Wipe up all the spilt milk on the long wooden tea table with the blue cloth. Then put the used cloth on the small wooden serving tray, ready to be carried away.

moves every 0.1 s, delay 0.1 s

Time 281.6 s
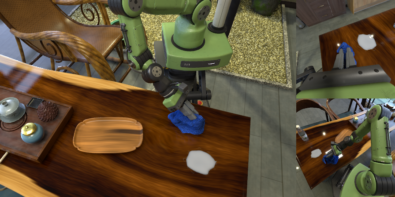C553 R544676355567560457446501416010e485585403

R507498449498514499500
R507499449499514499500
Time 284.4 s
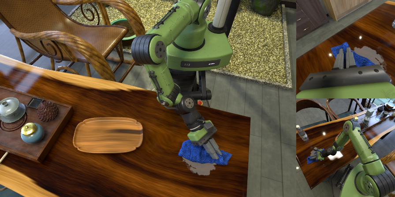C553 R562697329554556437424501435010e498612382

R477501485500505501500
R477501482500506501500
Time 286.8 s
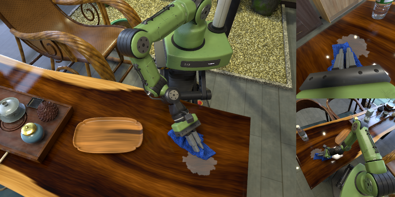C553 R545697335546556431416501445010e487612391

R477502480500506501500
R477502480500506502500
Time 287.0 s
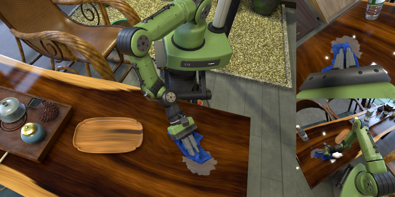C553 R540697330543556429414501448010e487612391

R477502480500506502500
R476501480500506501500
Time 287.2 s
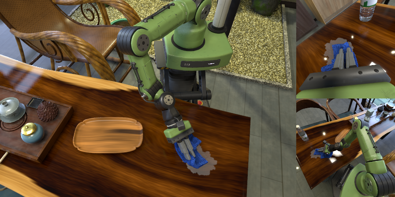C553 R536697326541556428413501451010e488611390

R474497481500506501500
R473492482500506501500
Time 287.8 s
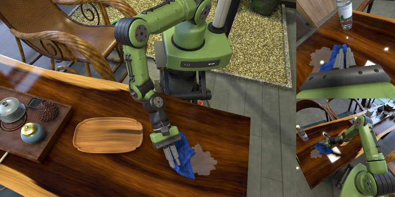C553 R520688318532557424408500462010e486601394

R484476499500504500500
R490485499500503500500
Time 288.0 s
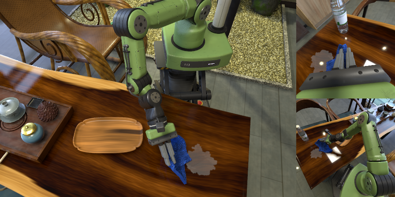C553 R516682318530557423407500464010e486596396

R495492499
hold
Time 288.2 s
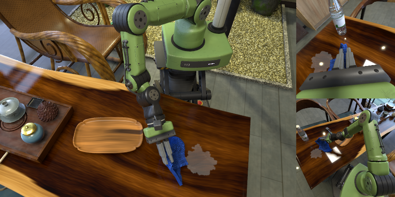C553 R515681318529557423406500465010e486594396

hold
hold
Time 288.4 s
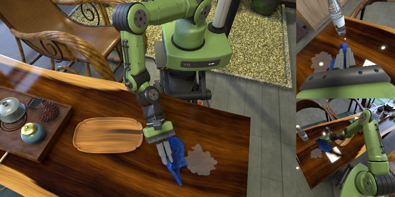C553 R515681317529557423406500465010e486594396

hold
hold
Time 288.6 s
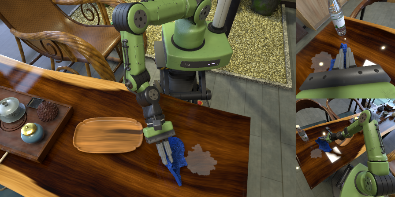C553 R515681317529557423406500465010e486594396

hold
hold
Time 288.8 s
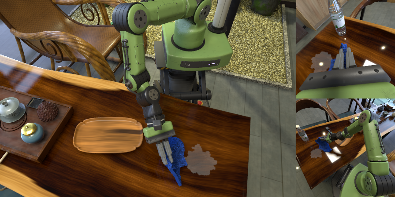C553 R515681317529557423406500465010e486594396

hold
hold
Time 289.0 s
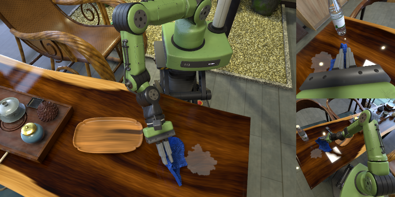C553 R515681317529557423406500465010e486594396

hold
hold
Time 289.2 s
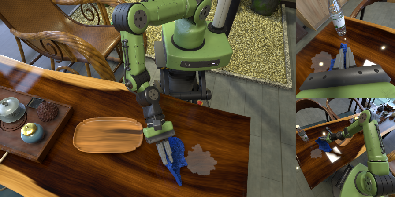C553 R515681317529557423406500465010e486594396

hold
hold
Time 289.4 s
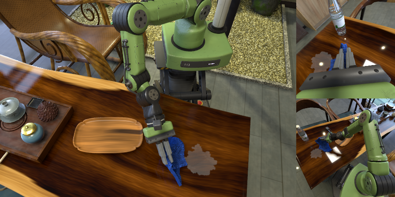C553 R515681317529557423406500465010e486594396

hold
hold
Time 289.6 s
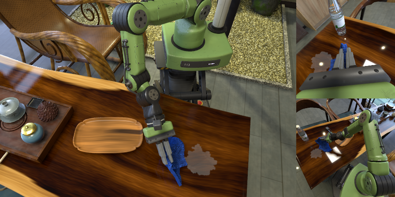C553 R515681317529557423406500465010e486594396

hold
hold
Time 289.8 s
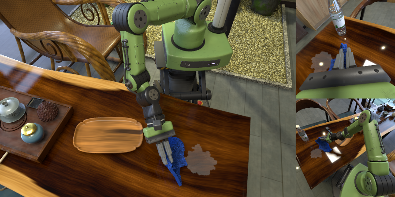C553 R515681317529557423406500465010e486594396

hold
hold
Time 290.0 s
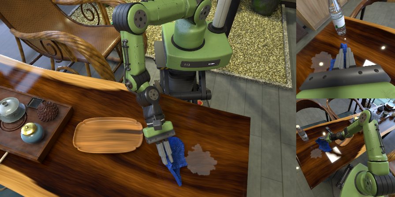C553 R515681317529557423406500465010e486594396

hold
hold
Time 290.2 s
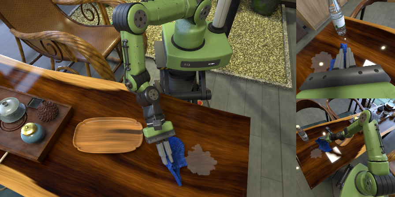C553 R515681317529557423406500465010e486594396

hold
hold
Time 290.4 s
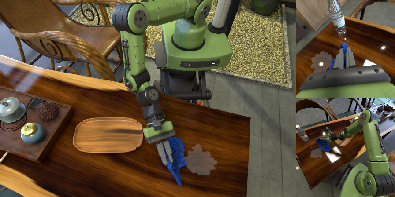C553 R515681317529557423406500465010e486594396

hold
hold
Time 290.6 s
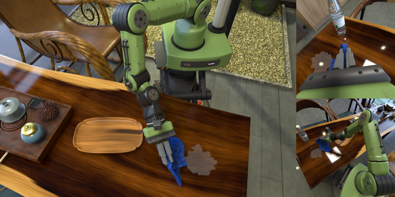C553 R515681317529557423406500465010e486594396

hold
hold
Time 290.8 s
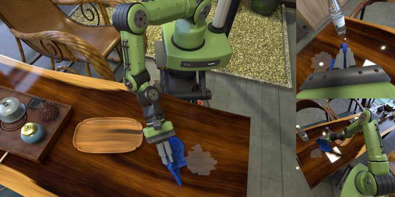C553 R515681317529557423406500465010e486594396

hold
hold
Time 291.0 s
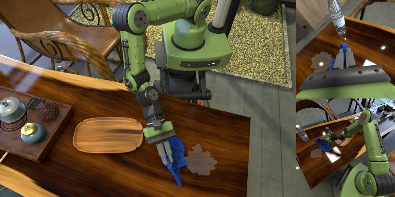C553 R515681317529557423406500465010e486594396

hold
hold
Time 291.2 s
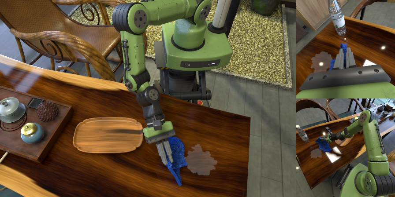C553 R515681317529557423406500465010e486594396

hold
hold
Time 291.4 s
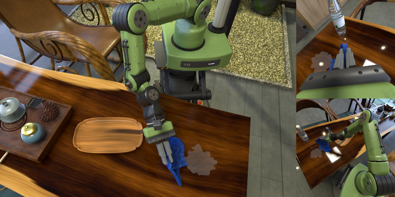C553 R515681317529557423406500465010e486594396

hold
hold
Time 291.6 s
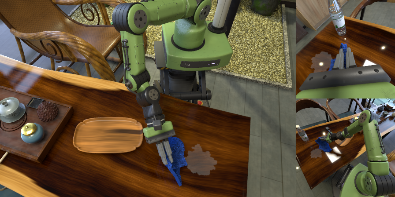C553 R515681317529557423406500465010e486594396

hold
hold
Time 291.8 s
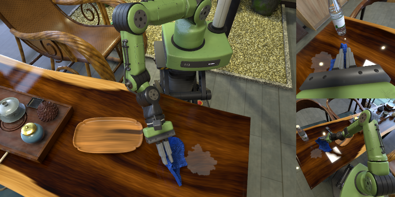C553 R515681317529557423406500465010e486594396

hold
hold
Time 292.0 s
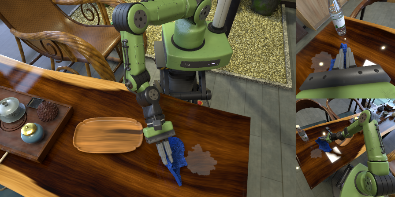C553 R515681317529557423406500465010e486594396

hold
hold
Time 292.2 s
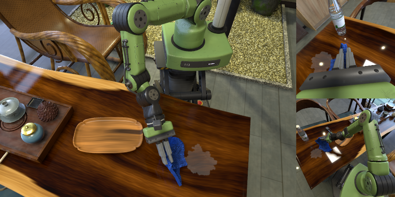C553 R515681317529557423406500465010e486594396

hold
hold
